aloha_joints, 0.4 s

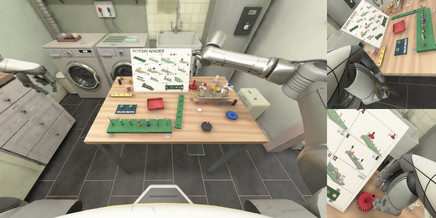R joints 77 54 -70 94 59 -67 60, 783 -210 137, -1 1 -100, 100 2 -1, 23, tips 15 31 134, 26 71 135, 7 70 135, -11 43 71. L joints 20 101 -10 102 128 -68 -42, 518 509 202, 0 -1 -100, -58 82 -1, 5, tips 16 -36 134, 17 -66 135, 7 -47 80, -11 -44 71. Torso joints 632. Base. Head 0 48. Camera 134 2 509, 67 0 -75, 0 -100 0
[0.356, 1.769, -0.169, 1.782, 2.230, -1.192, -0.733, 0.04, 0.016, -0.036, 0.134, 0.017, -0.066, 0.135, 0.007, -0.047, 0.080, -0.011, -0.044, 0.071, 1.346, 0.949, -1.225, 1.633, 1.035, -1.173, 1.055, 0.22, 0.015, 0.031, 0.134, 0.026, 0.071, 0.135, 0.007, 0.070, 0.135, -0.011, 0.043, 0.071, 0.632, 0.000, 0.000, 0.000, -0.001, 0.838]

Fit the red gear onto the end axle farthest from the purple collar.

[0.353, 1.771, -0.168, 1.782, 2.233, -1.191, -0.735, 0.05, 0.016, -0.036, 0.134, 0.017, -0.066, 0.135, 0.007, -0.047, 0.080, -0.011, -0.044, 0.071, 1.284, 0.895, -1.246, 1.530, 0.964, -1.101, 1.042, 0.22, 0.015, 0.031, 0.134, 0.026, 0.071, 0.135, 0.007, 0.070, 0.135, -0.011, 0.044, 0.071, 0.632, 0.000, 0.000, 0.001, -0.002, 0.838]
